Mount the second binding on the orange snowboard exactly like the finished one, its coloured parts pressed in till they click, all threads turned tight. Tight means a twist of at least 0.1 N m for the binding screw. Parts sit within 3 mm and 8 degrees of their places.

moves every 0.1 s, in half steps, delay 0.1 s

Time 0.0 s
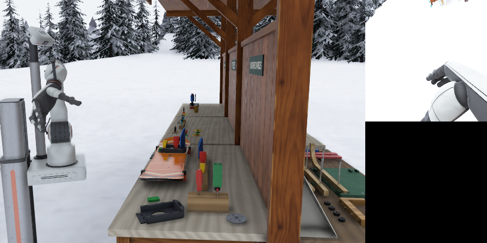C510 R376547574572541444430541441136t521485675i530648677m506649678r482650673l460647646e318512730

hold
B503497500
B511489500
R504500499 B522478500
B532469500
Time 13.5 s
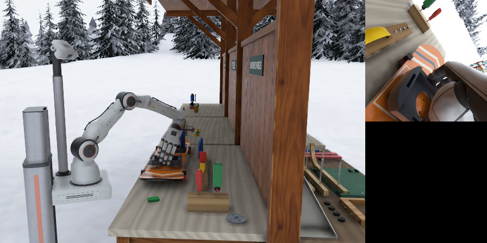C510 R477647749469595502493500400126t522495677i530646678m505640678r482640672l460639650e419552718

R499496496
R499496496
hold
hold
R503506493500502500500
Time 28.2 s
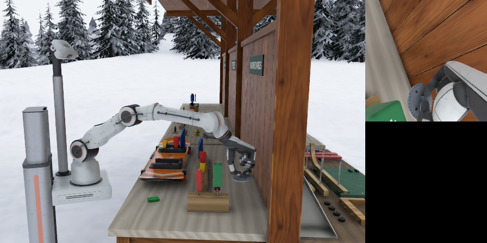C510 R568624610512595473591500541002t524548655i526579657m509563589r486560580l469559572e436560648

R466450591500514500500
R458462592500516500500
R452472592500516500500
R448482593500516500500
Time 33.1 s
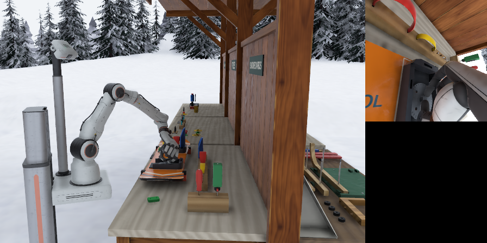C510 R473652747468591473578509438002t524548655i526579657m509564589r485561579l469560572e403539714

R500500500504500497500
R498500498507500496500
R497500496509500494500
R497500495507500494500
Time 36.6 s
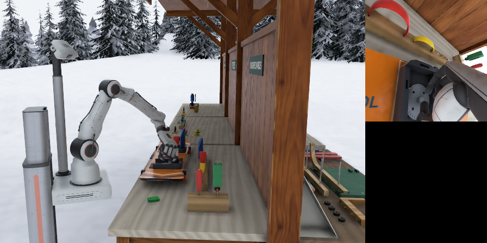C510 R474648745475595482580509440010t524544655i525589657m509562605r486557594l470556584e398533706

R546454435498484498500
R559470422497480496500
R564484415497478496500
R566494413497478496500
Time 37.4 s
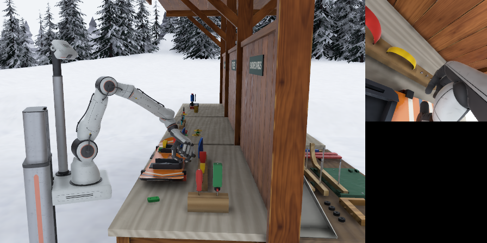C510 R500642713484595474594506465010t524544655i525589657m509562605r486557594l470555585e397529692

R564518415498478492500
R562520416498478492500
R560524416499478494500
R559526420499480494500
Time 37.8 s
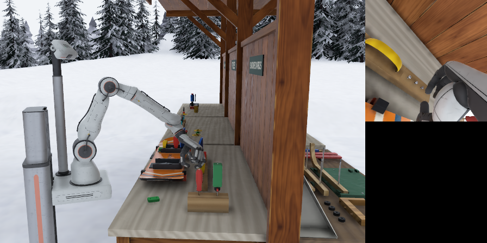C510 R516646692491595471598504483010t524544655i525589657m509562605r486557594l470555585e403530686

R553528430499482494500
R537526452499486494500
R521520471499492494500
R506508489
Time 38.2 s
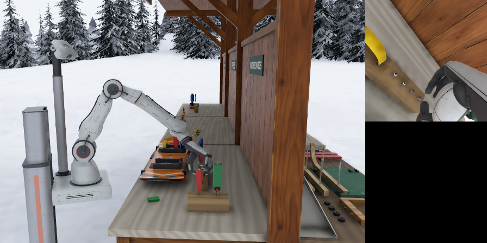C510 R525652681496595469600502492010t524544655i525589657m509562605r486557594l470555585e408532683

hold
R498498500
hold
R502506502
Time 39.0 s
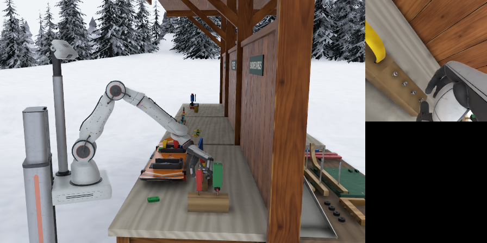C510 R527657680497595469600501493010t524544655i525589657m509562605r486557594l470555585e412534683

R498504500
hold
hold
hold
hold
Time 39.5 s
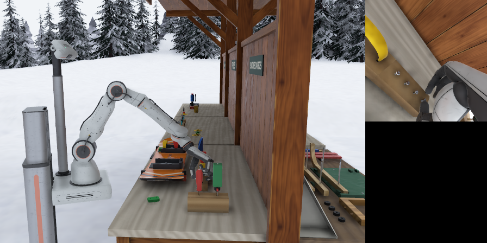C510 R527658680498595469600500494010t524544655i525589657m509562605r486557594l470555585e413535683

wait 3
R498500498
R499500496t500503500i500496500
R499500496t500505500i500494500
hold
Rt500503500i501494499
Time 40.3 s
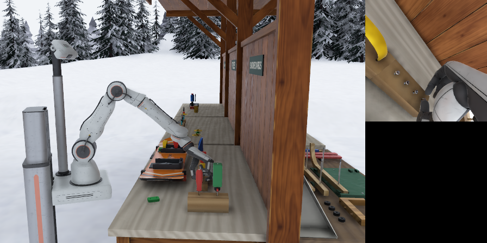C510 R527658680498595469600500494004t524548655i525586657m509562605r486557594l470555585e413535683

Rt500502500i501494499
Rt500502500i501494500
Rt500503500i500495500
Rt500504500i500495500
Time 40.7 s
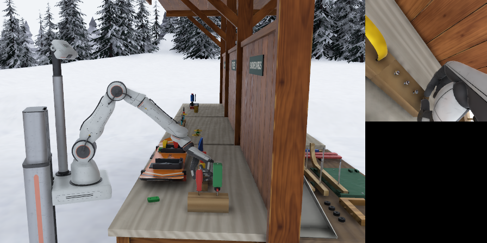C510 R527658680498595469600500494000t524551655i526579657m509562605r486557594l470555585e413535683

Rt500504500i500495500
Rt500500499i500499499
Rt501502498i501497497m500500498r500501498l500501498
Rm500500496r500500496l501501497
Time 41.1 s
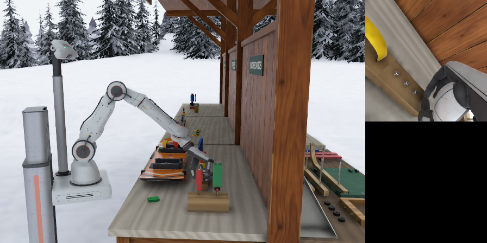C510 R527658680498595469600500494000t524552655i526577657m509562605r486557594l470555585e413535683

Rt500503499i500497499m500500495r500500496l501500496
Rm500500495r500500496l501501496
Rm500500496r500501496
Rl500501498
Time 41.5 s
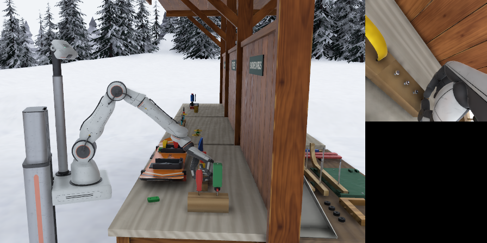C510 R527658680498595469600500494000t524552655i526577657m509562599r486557589l470557580e413535683

hold
R498494498r500501498l500500499
R498488498
R498484498
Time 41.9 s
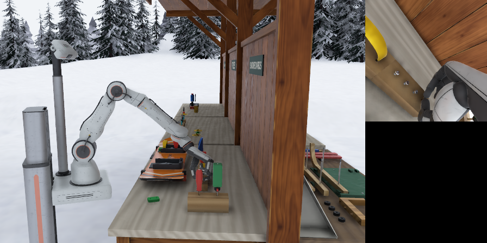C510 R527657680498595469600500494000t524552655i526577657m509562597r486558586l469557578e412534683

R498482500
R500478500
R500476500
R498484498
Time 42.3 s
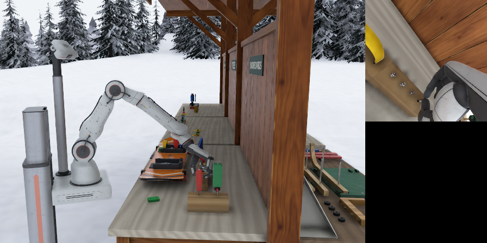C510 R527654680498595469600500494000t524552655i526577657m509562597r486558586l469557578e411533683

hold
hold
R500498500
R496496503
R483496518500498500500
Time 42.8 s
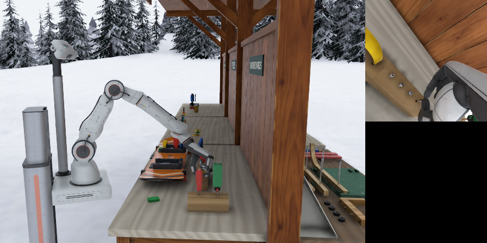C510 R527653680498595469600500494000t524552655i526577657m509562597r486558586l469557578e410533682

R467492537500494500500
R453488559500490500500
R440484574500488500500
R433482581500488500500
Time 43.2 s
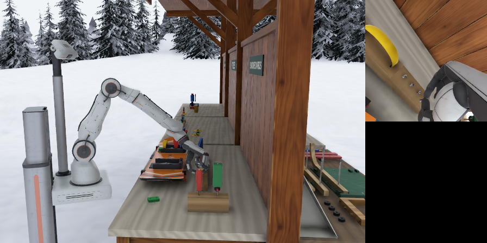C510 R518650692500595469600500500000t524552655i526577657m509562597r486558586l469557578e402529684

R433480581500488502500
R435478581500488502500
R433478581502488502500
R432480584502486502500
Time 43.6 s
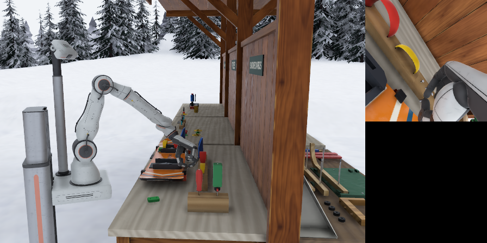C510 R506646708504595468600499509000t524552655i526577657m509562597r486558586l469557578e393527686

R432482584501486504500
R432486584501486504500
R433492583501488504500
R435504581501488504500
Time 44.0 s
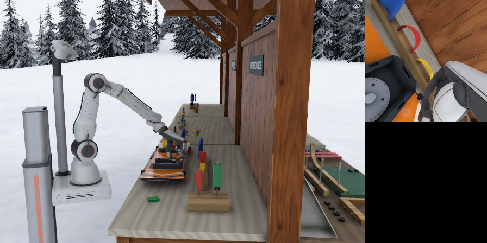C510 R491643726507595469598499519000t524552655i526577657m509562597r486558586l469557578e384525686

R440516574502488502500
R454524554502490502500
R470528535503492504500
R487520515
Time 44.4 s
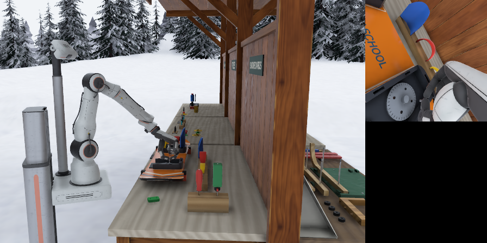C510 R480647741509595470596500527000t524552655i526577657m509562597r486558586l469557578e382525689

hold
R500498498
R500498498500500500500
hold
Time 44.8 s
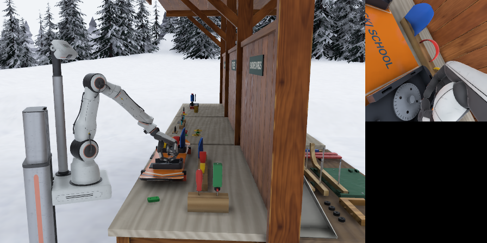C510 R479648742508595470596500528000t524552655i526577657m509562597r486558586l469557578e383525689

hold
R500506498
R500514498t501503498m500500499
R500516498
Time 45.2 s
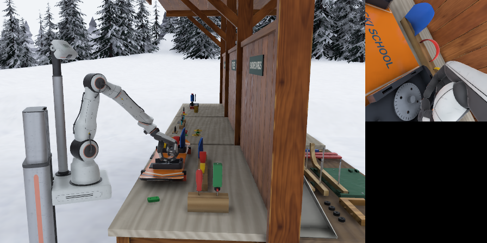C510 R479650742508595470596500528000t524552655i526577657m509562597r486558586l469557578e384525690

R500514498
R500514498
R500512498
R499510494
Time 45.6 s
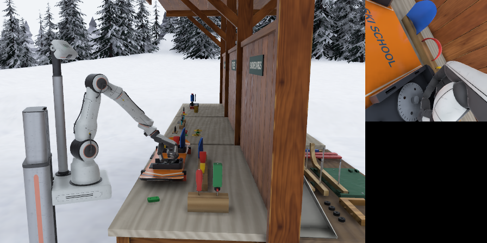C510 R479653742508595470596500528000t525553654i526577657m509562597r486558586l469557578e385525691

hold
R499502496
R502502498
R500502500
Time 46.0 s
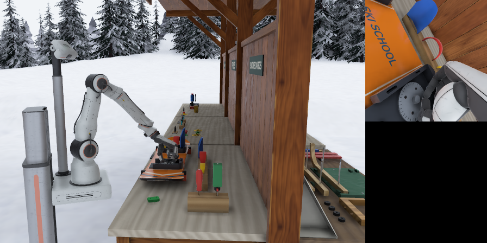C510 R479653742509595470596500528000t525553653i526577657m509562597r486558586l469557578e385526691

R498502500
hold
R496502499
R495504497
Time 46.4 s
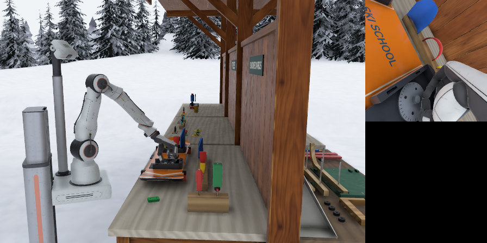C510 R479654742509595470596500528000t524553653i526577657m509562597r486558586l469557578e385526692

hold
R497504495
R497506495
R498506492
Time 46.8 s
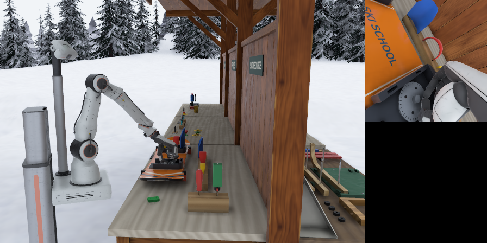C510 R479654742509595470596500528000t524553654i526577657m509562597r486558586l469557578e385526691

hold
R501504496
hold
R500504498
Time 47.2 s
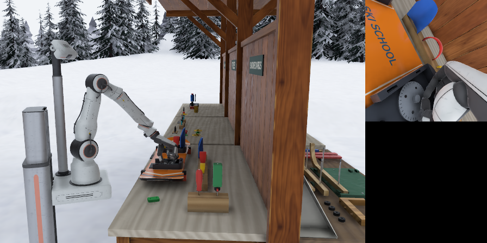C510 R479654742509595470596500528000t525552654i526576656m509562597r486558586l469557578e385526691

R500504500
R498504500
R496504501
R496504499
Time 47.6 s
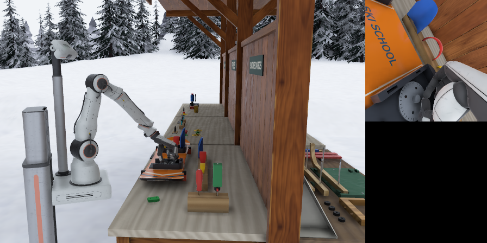C510 R479654742509595470596500528000t524552654i526576656m509562597r486558586l469557578e385526692

R495504495
hold
R496504493
R499504494
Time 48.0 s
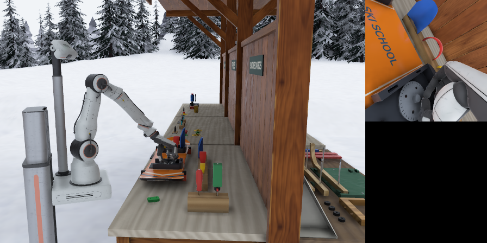C510 R479654742509595470596500528000t524552654i526576656m509562597r486558586l469557578e385526691

R499504496
R500504498
hold
hold
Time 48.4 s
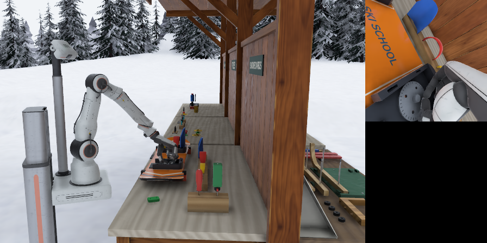C510 R479654742509595470596500528000t524552654i526576656m509562597r486558586l469557578e385526691

R500500498
R502494500
hold
hold
hold
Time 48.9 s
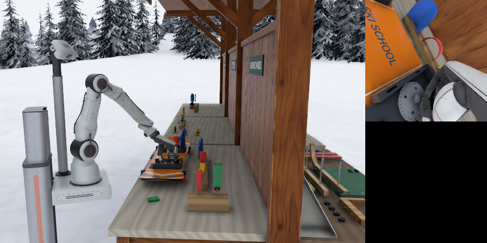C510 R479653742508595470596500528000t525552654i526576657m509562597r486558586l469557578e385526691

R502500500
R502500502
R498500502
R496500499
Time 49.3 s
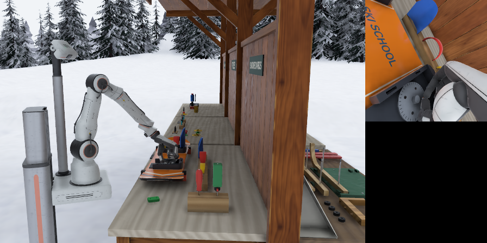C510 R479654742508595470596500528000t524552654i526576657m509562597r486558586l469557578e386526692

R495500497
R495500495
R497500495
R499500494
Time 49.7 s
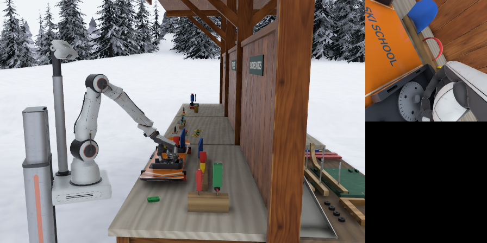C510 R479654742509595470596500528000t524552654i526576657m509562597r486558586l469557578e385526692

R501500494
R503500495
R504502497
R500504498
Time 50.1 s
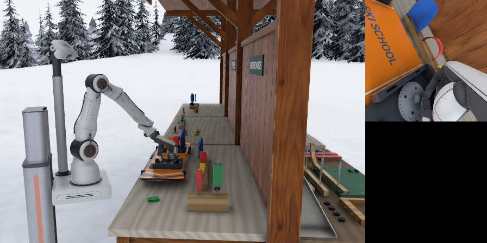C510 R479654741508595470596500528000t524552654i526576657m509562597r486558586l469557578e385526691

R496504499
R497504496
R499506494
hold
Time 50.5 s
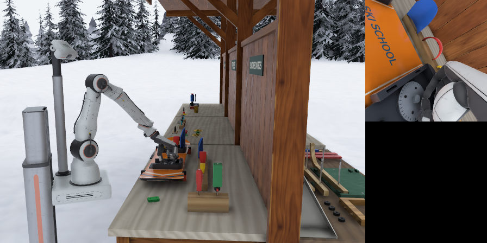C510 R479654741509595470596500528000t524552654i526576656m509562597r486558586l469557578e385526691

R502504498
R500504500
R498504502
hold
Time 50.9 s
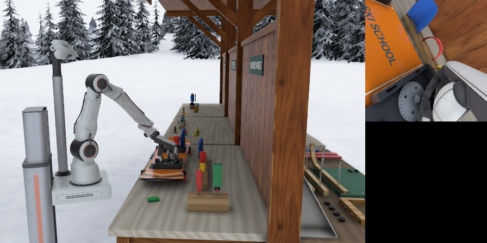C510 R479654742508595470596500528000t524552654i526576656m509562597r486558586l469557578e385526691

R496504501
R496504499
R495504497
R495504495
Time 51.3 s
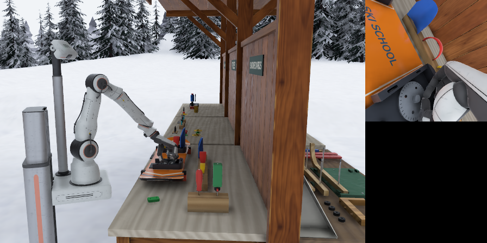C510 R479654742509595470596500528000t524552654i526576656m509562597r486558586l469557578e385526691

R497504495
hold
R502504498
hold
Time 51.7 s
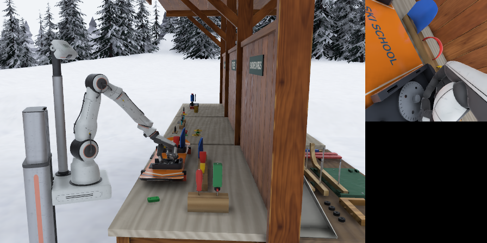C510 R479654742509595470596500528000t524552654i526576656m509562597r486558586l469557578e385526691

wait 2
R500500498
R502494500
hold
R500496500
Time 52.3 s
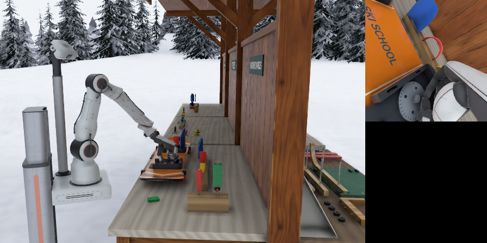C510 R479653742508595470596500528000t525552654i526576657m509562597r486558586l469557578e385526691

R496500501
R496500501
R496500499
R497500495
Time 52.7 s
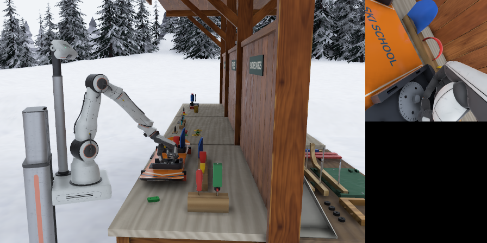C510 R479653742508595470596500528000t524552654i526576657m509562597r486558586l469557578e385526691

R499500494
R503500493
R505500495
R505500497
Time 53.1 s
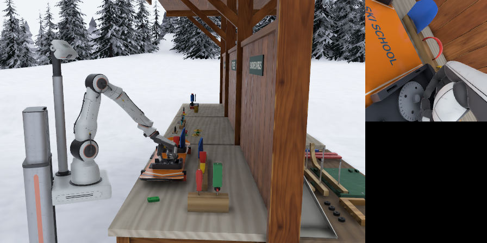C510 R479654741508595470596500528000t525552654i526576657m509562597r486558586l469557578e385526691

R504500501
R503500504
R499500504
R496502503
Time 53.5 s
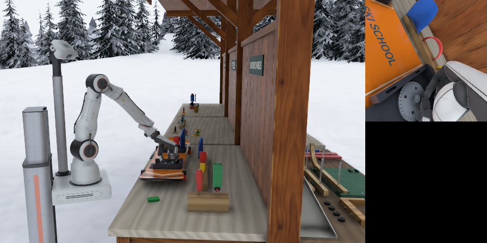C510 R480654742508595470596500528000t525552654i526576657m509562597r486558586l469557578e386526692

R495504497
R494504493
R496504491
R498504490
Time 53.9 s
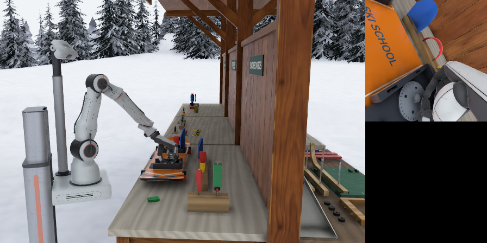C510 R479654742509595470596500528000t525552654i526576656m509562597r486558586l469557578e385526692

R499504494
R502504498
R500504500
R498504502
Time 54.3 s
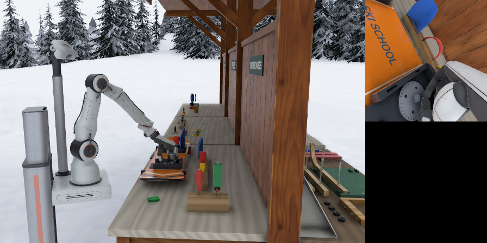C510 R479654741509595470596500528000t525552654i526576656m509562597r486558586l469557578e385526691

hold
R496504499
R495504497
R495504495
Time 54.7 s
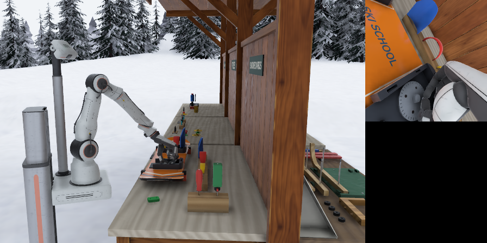C510 R479654742509595470596500528000t525552654i526576656m509562597r486558586l469557578e385526692

hold
R496504493
R499504494
R502504498
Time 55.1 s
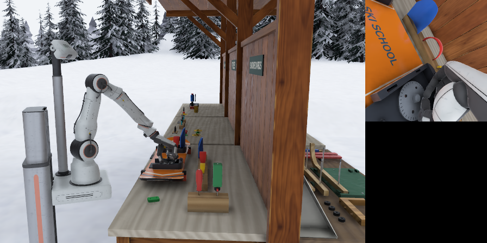C510 R479654742509595470596500528000t525552654i526576656m509562597r486558586l469557578e385526691

hold
hold
hold
R499502496t500502500i500499500
R499498496t500499500i500499500
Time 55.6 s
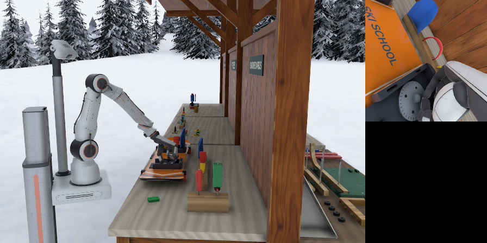C510 R479654742509595470596500528000t525552654i526576656m509562597r486558586l469557578e385526691

R499486496i500501500
R499476496t500498500i500502500
R501470494t500496500i499506500m500500501r500500501l500500501
R502474491t500497500i499507500m500500503r500500503l500500502
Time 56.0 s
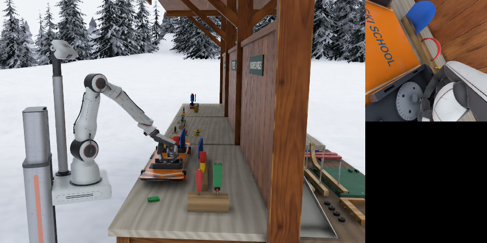C510 R479650741509595470596500528000t525550654i526578656m509562597r486558586l469557578e383525689

R501484494t500499500m500500507
Rm500500507r500500503l500500502
Rm500500503r500500503l500500502
Rm499500503r500500503l500500502
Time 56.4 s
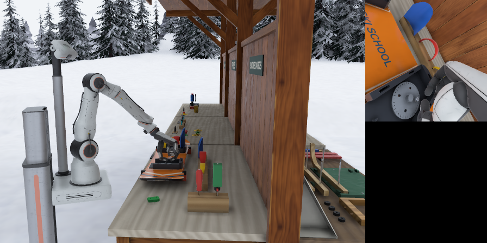C510 R479648740508595470596500528002t525549654i525584657m509562604r486558590l469557581e382525688

R502496498t500498500i500503500r500500503l500500502
R513482485500504500500t500496500i500505500
R526466470500508500500i499504500r500499502l501499501
R545460450502510500500l501499501
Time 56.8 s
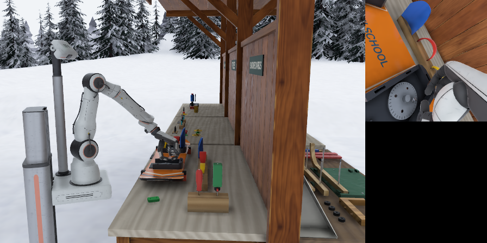C510 R481646738508595470597500526006t525547654i526587657m508561605r486558593l469557583e382524688

R560466434500512500500l501499501
R572478424500514500500l501499501
R574488421500514500500
R575496417500514498500l500500501
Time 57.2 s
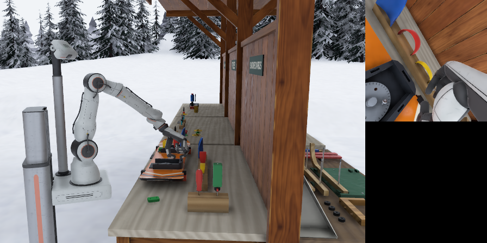C510 R497640722504595470599501515009t524545654i525588657m508561605r486557594l470555584e385525685

R575502419497514496500
R573510420498514498500
R573514420500514498500
R573522420499514496500
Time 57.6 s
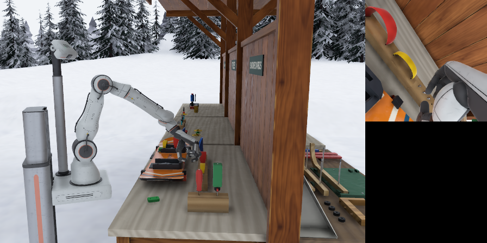C510 R511641707500595470600502506009t524545654i525588657m508561605r486557594l470556585e393526686

R570530424497514496500
R562542434497514496500
R548548447499512496500
R526548470
